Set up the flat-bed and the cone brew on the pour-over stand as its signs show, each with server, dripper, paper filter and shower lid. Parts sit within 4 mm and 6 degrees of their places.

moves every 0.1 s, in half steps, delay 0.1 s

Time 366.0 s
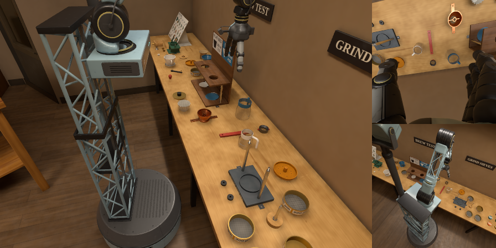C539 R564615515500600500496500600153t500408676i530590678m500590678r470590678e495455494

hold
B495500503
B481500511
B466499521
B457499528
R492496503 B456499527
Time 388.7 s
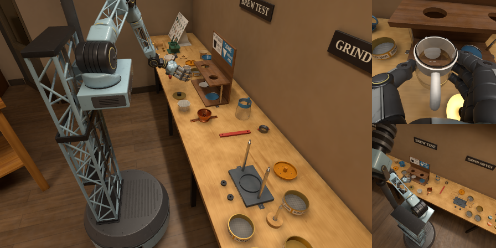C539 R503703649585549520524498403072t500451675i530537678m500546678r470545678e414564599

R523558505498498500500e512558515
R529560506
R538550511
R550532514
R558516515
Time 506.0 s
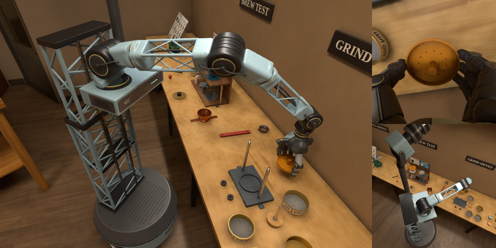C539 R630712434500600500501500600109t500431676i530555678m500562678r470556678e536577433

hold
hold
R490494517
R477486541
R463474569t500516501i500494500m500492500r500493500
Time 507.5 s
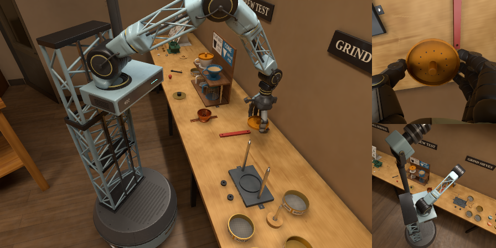C539 R599690495501600500500500600109t500431676i530555678m500563678r470556678e528535463

R441454602
R441454602
R441454602
R441456602
R441456604
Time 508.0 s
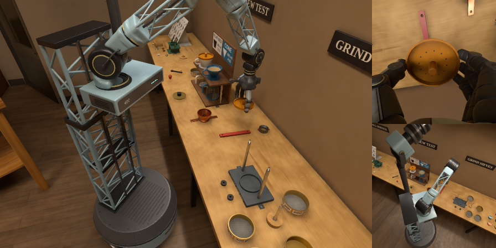C539 R583677523501600500500500600109t500431676i530555678m500563678r470556678e520522479

R443456604
R443458604
R443462606
R443464606500498502500
R445464608
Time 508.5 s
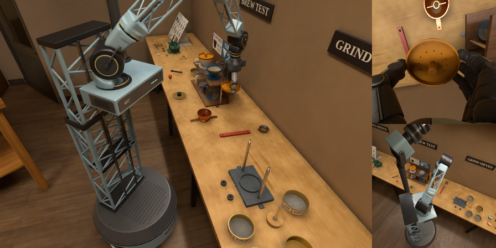C539 R567666553500600500500500600109t500431676i530555678m500563678r470556678e511514496

R446466610
R446466610
R446468610
R448470610
R448472612
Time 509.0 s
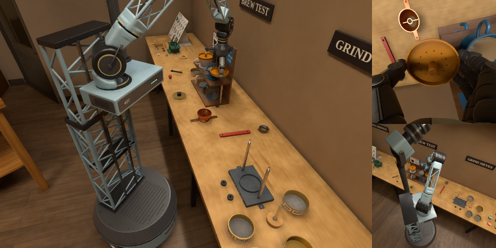C539 R553658583500600500500500600109t500431676i530555678m500563678r470556678e504512512

R448474612
R451476603
R462482580
R477488553
R489494526
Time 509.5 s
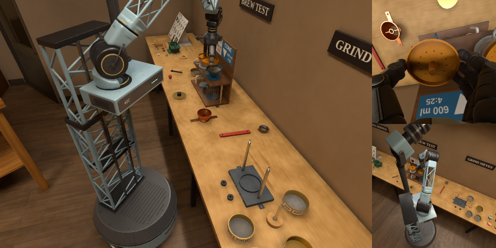C539 R542652608500600500500500600109t500431676i530555678m500563678r470556678e499515525

hold
hold
hold
R508504501
R517512504
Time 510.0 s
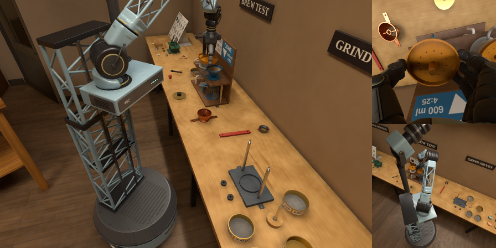C539 R542652609500600500500500600109t500431676i530555678m500563678r470556678e500515526

R527522509500502502500
R536528513
R538532513
R532532512
R519530506
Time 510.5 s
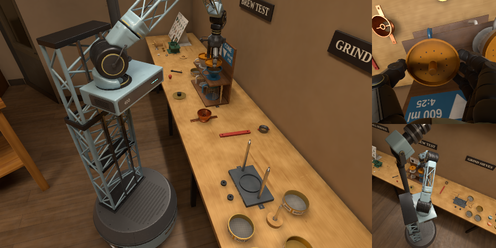C539 R551660612498600500501500600109t500431676i530555678m500563678r470556678e506524530

R508528503
R502524500
R500520500
R500514500
R500508500t500512501i500495500m500494500r500495500
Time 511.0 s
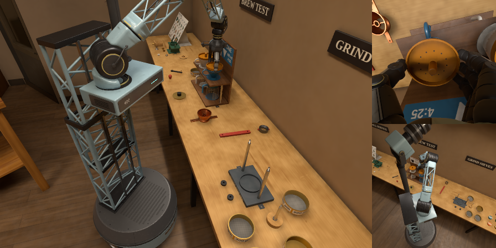C539 R552666613499600500500500600109t500431676i530555678m500563678r470556678e508528532

R498504498t500504500i500498500m500498500r500498500
Rt500499500i500501500m500501500r500501500
hold
Rt500499500i500501500m500501500r500501500
Ri500501500m500501500r500501500
Rt500497500i500503500m500503500r500503500
